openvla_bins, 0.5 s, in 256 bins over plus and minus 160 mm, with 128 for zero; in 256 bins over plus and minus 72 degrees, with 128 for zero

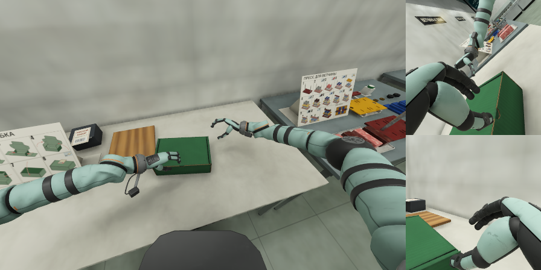R 65 -18 662, -79 51 32, -46 -86 22, 52, tips 13 6 105, 17 71 105, 4 71 105. L -114 116 532, 41 41 82, -75 66 4, 33, tips 13 -16 105, 18 -61 105, 4 -61 105. Base. Head 0 43. Camera 1410, 0 -67 -74

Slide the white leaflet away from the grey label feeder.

131 127 124 129 128 127 134 128 131 128 128 125 128 128 127 128 106 129 122 129 136 135 96 127 127 128 128 129 128 128 129 128 128 128 128 128 128
